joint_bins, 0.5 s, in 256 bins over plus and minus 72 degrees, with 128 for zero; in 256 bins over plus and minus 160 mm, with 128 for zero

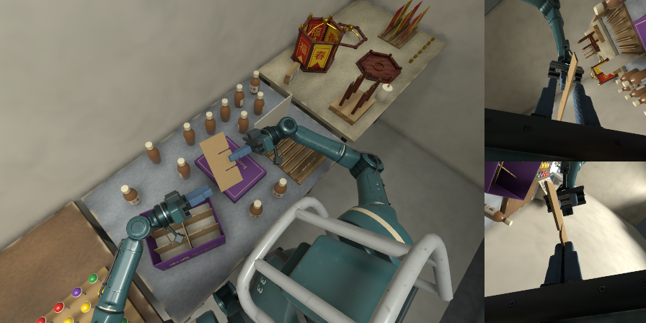R joints 47 49 -46 101 145 -53 -29, 459 -75 304, 0 100 0, -71 0 71, 2. L joints 42 50 -49 110 143 -44 -31, 414 42 276, -1 -100 0, 71 -1 -71, 26. Torso joints 368. Base. Camera 130 135 1008, 38 -29 -88, -54 -84 4

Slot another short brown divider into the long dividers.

128 128 128 128 128 128 128 0 132 117 122 125 118 134 134 60 128 128 128 128
